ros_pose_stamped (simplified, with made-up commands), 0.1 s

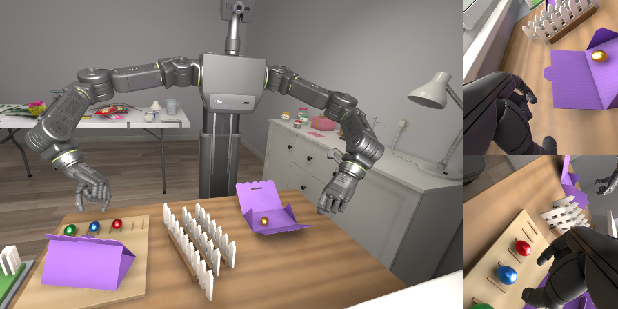R 504 -443 80, 35 -8 -94, 1 100 -8, 21, tips 12 16 104, 13 63 106, 5 36 62, -9 34 55, -18 33 50. L 608 164 87, -6 -3 -100, -49 87 0, 31, tips 12 -9 91, 13 -69 91, 5 -37 62, -9 -33 56, -18 -33 50. Base. Camera 1037 -229 424, -91 24 -35, 23 97 7
right_pose: {position: {x: 0.5038, y: -0.4434, z: 0.0796}, orientation: {x: -0.002, y: 0.984, z: -0.040, w: 0.176}}
right_gripper: {position: 0.0213}
right_thumb: {thumb_x: 0.0120, thumb_y: 0.0158, thumb_z: 0.1045}
right_index: {index_x: 0.0132, index_y: 0.0630, index_z: 0.1056}
right_middle: {middle_x: 0.0054, middle_y: 0.0363, middle_z: 0.0624}
right_ring: {ring_x: -0.0086, ring_y: 0.0338, ring_z: 0.0551}
right_little: {little_x: -0.0182, little_y: 0.0326, little_z: 0.0503}
left_pose: {position: {x: 0.6083, y: 0.1643, z: 0.0866}, orientation: {x: 0.256, y: -0.966, z: 0.007, w: 0.032}}
left_gripper: {position: 0.0311}
left_thumb: {thumb_x: 0.0124, thumb_y: -0.0093, thumb_z: 0.0910}
left_index: {index_x: 0.0129, index_y: -0.0694, index_z: 0.0912}
left_middle: {middle_x: 0.0052, middle_y: -0.0366, middle_z: 0.0622}
left_ring: {ring_x: -0.0086, ring_y: -0.0334, ring_z: 0.0557}
left_little: {little_x: -0.0183, little_y: -0.0332, little_z: 0.0503}
base: {forward: 0.0000, left: 0.0000, turn_left: 0.000}

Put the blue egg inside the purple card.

right_pose: {position: {x: 0.5037, y: -0.4519, z: 0.0619}, orientation: {x: -0.014, y: 0.983, z: -0.046, w: 0.175}}
right_gripper: {position: 0.0214}
right_thumb: {thumb_x: 0.0122, thumb_y: 0.0160, thumb_z: 0.1045}
right_index: {index_x: 0.0132, index_y: 0.0629, index_z: 0.1055}
right_middle: {middle_x: 0.0055, middle_y: 0.0363, middle_z: 0.0618}
right_ring: {ring_x: -0.0086, ring_y: 0.0340, ring_z: 0.0551}
right_little: {little_x: -0.0180, little_y: 0.0325, little_z: 0.0503}
left_pose: {position: {x: 0.6082, y: 0.1644, z: 0.0865}, orientation: {x: 0.256, y: -0.966, z: 0.007, w: 0.033}}
left_middle: {middle_x: 0.0054, middle_y: -0.0361, middle_z: 0.0628}
left_ring: {ring_x: -0.0084, ring_y: -0.0338, ring_z: 0.0553}
left_little: {little_x: -0.0172, little_y: -0.0329, little_z: 0.0505}
